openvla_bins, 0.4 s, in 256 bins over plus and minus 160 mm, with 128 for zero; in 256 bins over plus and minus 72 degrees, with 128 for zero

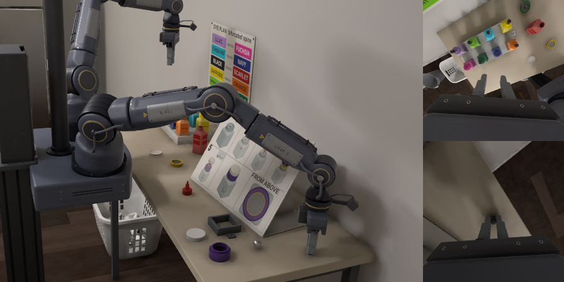R 265 283 1326, -6 93 35, -12 35 -93, 12. L -167 -325 2029, -6 93 35, -12 34 -93, 30. Base. Camera 1582, 6 -93 -36

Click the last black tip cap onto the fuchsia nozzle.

131 60 105 128 127 127 1 128 128 128 128 128 128 70 128 128 128
